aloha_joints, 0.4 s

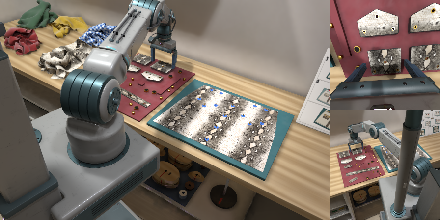R joints -27 74 8 43 -9 63 24, 669 350 41, 0 -1 -100, -17 98 -1, 110. Torso joints 522. Base. Camera -211 -485 712, 58 53 -62, 70 -72 4
[-0.470, 1.292, 0.148, 0.759, -0.165, 1.105, 0.413, 1.00, 0.522, 0.000, 0.000, 0.000]

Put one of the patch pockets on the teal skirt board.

[-0.469, 1.311, 0.149, 0.760, -0.163, 1.079, 0.411, 1.00, 0.522, 0.000, 0.000, 0.000]
